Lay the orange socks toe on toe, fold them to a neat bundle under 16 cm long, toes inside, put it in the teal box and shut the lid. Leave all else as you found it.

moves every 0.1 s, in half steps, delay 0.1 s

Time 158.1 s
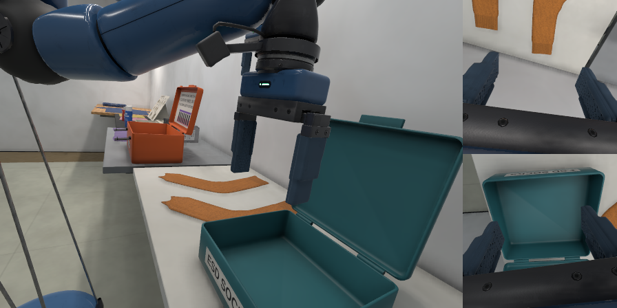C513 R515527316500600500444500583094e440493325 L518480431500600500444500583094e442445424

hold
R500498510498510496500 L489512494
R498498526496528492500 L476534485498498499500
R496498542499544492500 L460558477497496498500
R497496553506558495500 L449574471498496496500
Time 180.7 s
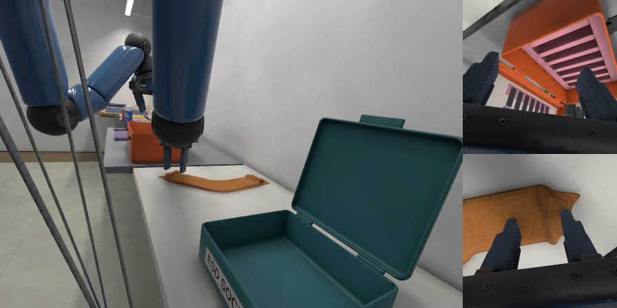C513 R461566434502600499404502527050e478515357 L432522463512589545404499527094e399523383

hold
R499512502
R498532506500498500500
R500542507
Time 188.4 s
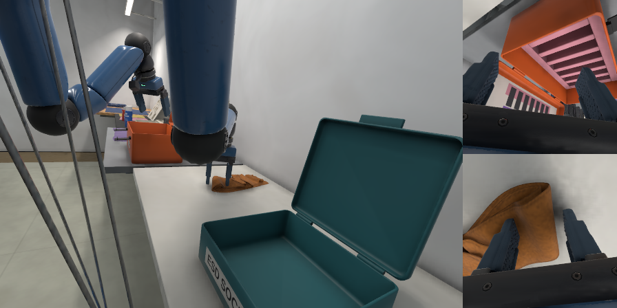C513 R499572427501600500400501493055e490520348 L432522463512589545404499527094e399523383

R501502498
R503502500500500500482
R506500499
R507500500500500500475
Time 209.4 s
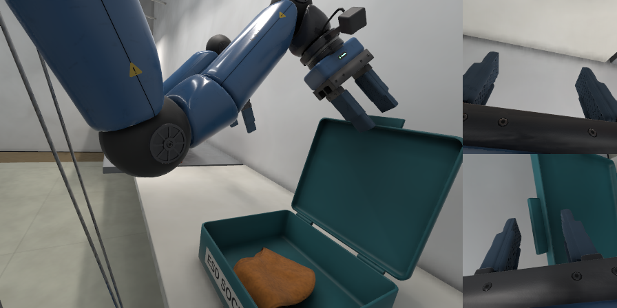C513 R564502343571566478431563465050e479515313 L514522425540589523451499587094e434523392

R460512470500500500493
R443504469500500500492
R437500467
R436500469
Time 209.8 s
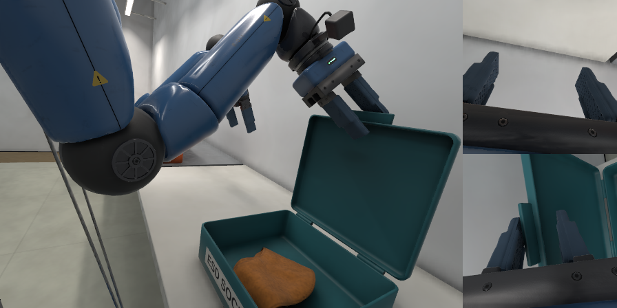C513 R556505337572566478431563464040e472519307 L514522425540589523451499587094e434523393

R430502467
R424506465499500502503
R421518463
R421532463500502500508
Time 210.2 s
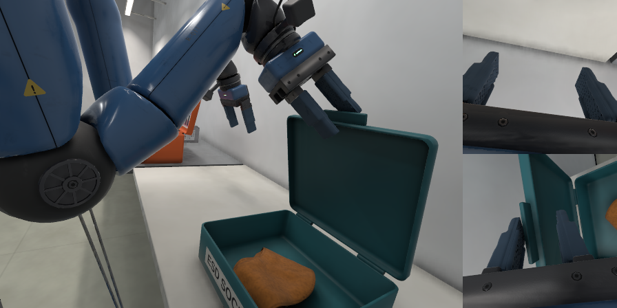C513 R541506329572566478431563464040e462523298 L514522425540589523451499587094e434523392

R425548463
R433564467500500500514
R439576471
R446582475499500502504
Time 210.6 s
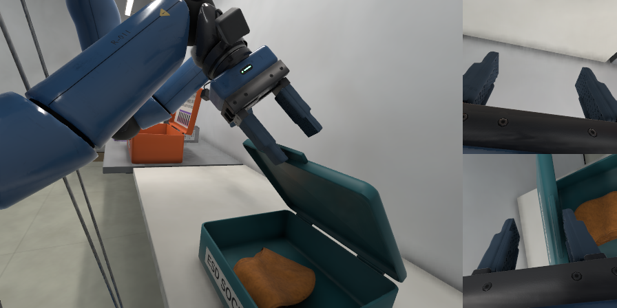C513 R526514322572566478431563465054e447524279 L514522425540589523451499587094e434523393

R456584479
R466580485
R476572489
R483564492
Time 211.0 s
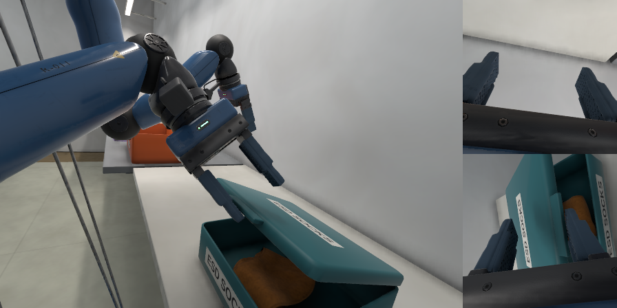C513 R515533316572566477431563464059e439521261 L514522425540589523451499587094e434523393

R488556493
R491548496
R494540498
R497532500
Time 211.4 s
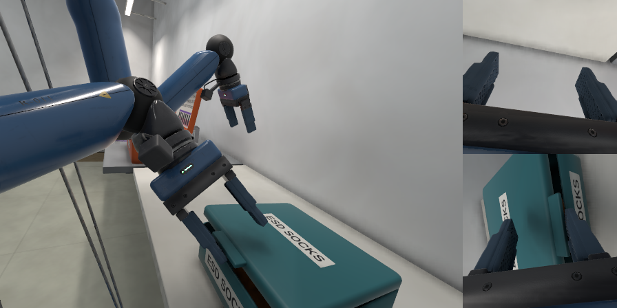C513 R511548314572566477431563464059e437519255 L514522425540589523451499587094e434523392

R497526500
R498524499
R500524500
R498524499
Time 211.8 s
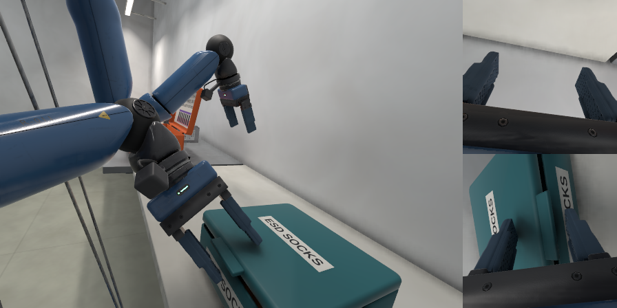C513 R511554314572566477431563464059e437519254 L514522425540589523451499587094e434523392

R498520499
hold
hold
hold
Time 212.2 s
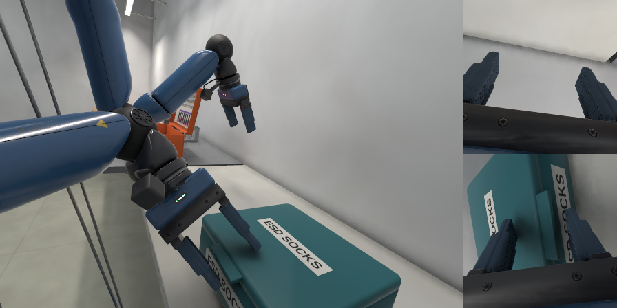C513 R511556314573565478432565465060e437518254 L514522425540588523451499587094e434523392

hold
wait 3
R490498503
R484478505498500506510
R491450506497498510500
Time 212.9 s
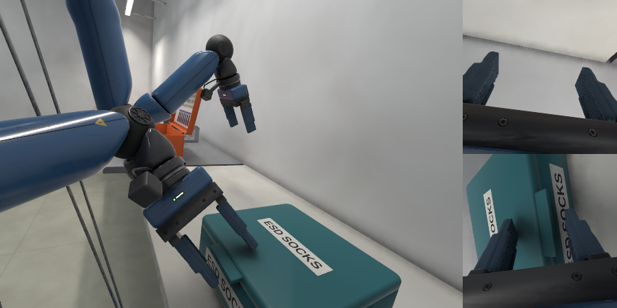C513 R510556315573565478432564465059e438518253 L514522425540589523451499587094e434523392

R504428508496496515527
R520416507496496519500
R532414507496496522529
R530432503497496520500
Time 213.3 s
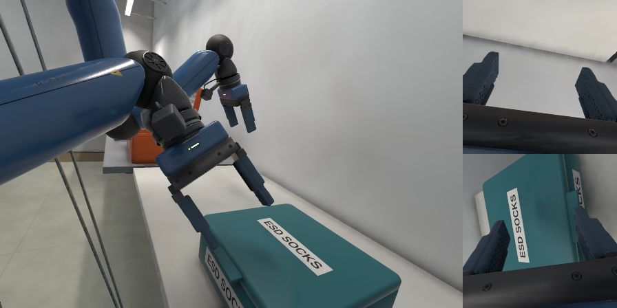C513 R512539316564573478425554461086e438521260 L514521425540588523451499587094e434523393

R524452501498498513500
R513474500498498506500
hold
hold
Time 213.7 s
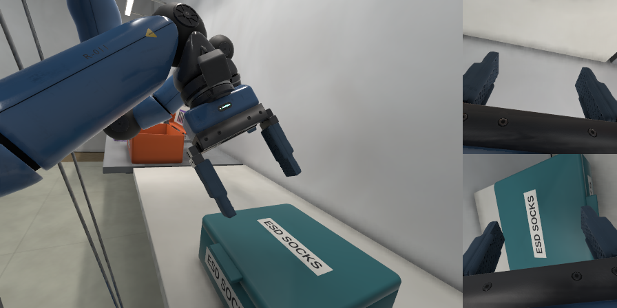C513 R516530317558578478422547459094e442523273 L514522425540589523451499587094e434523393

hold
hold
hold
hold
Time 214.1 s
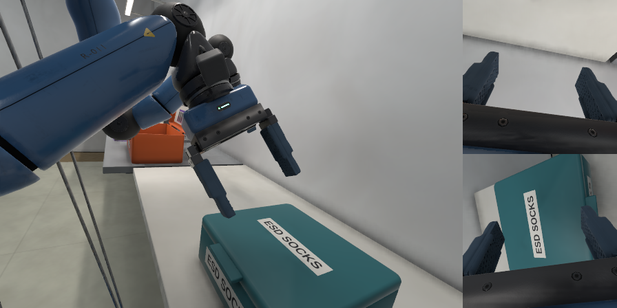C513 R516530317558578478422547459094e442523272 L514522425540589523451499587094e434523392

hold
hold
hold
hold
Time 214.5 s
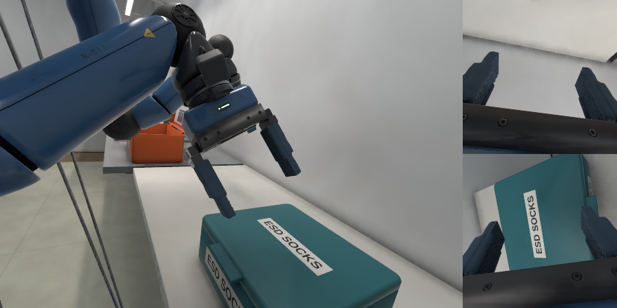C513 R516530317558578478422547459094e442523272 L514522425540589523451499587094e434523392

hold
hold
hold
hold
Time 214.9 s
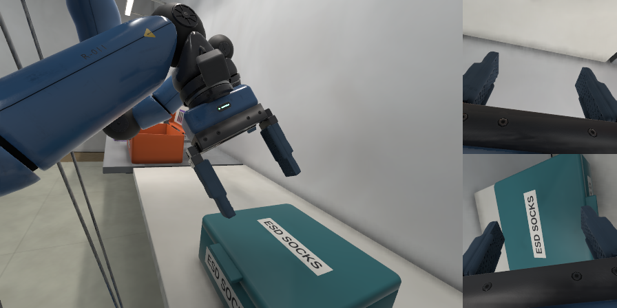C513 R516530317558578478422547459094e442523272 L514522425540589523451499587094e434523392

done
